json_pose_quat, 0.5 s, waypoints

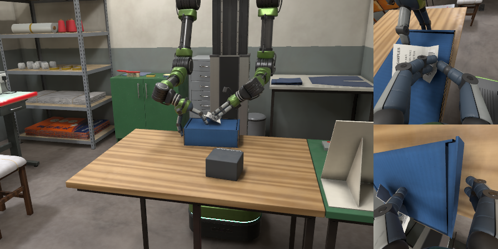R 528 -103 867, -2 43 -90, 5 -90 -43, 116, tips 0 -67 145, 12 66 146, -12 66 147. L 435 -12 910, 33 -76 -56, -94 -23 -24, 2, tips 0 9 143, 12 -6 143, -12 -13 145. Base. Camera 1974 223 1344, -93 -23 -30, -23 97 -2
{"right": {"position": [0.528, -0.103, 0.867], "rotation": [0.219, -0.975, -0.025, 0.002], "gripper": 0.116, "thumb": [0.000, -0.067, 0.145], "index": [0.012, 0.066, 0.146], "middle": [-0.012, 0.066, 0.147]}, "left": {"position": [0.435, -0.012, 0.910], "rotation": [0.196, 0.659, -0.588, 0.426], "gripper": 0.002, "thumb": [0.000, 0.009, 0.143], "index": [0.012, -0.006, 0.143], "middle": [-0.012, -0.013, 0.145]}, "base": [0.000, 0.000, 0.000]}

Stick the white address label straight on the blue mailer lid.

{"right": {"position": [0.527, -0.101, 0.862], "rotation": [0.208, -0.978, -0.026, 0.006], "thumb": [0.000, -0.066, 0.145]}, "left": {"position": [0.432, -0.015, 0.901], "rotation": [0.292, 0.625, -0.580, 0.434], "gripper": 0.005, "thumb": [0.000, 0.012, 0.143], "index": [0.012, -0.009, 0.145], "middle": [-0.012, -0.011, 0.145]}}
